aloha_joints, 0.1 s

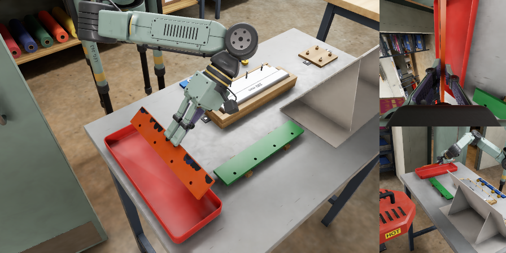R joints 33 120 -95 81 -99 115 27, 808 -75 114, 13 -71 -70, -13 68 -72, 9. Torso joints 567. Base. Camera 1214 -238 603, -62 30 -73, 45 89 -1
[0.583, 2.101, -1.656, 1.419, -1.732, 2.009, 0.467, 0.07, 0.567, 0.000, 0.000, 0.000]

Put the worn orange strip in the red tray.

[0.609, 2.089, -1.664, 1.436, -1.745, 1.986, 0.466, 0.00, 0.567, 0.000, 0.000, 0.000]
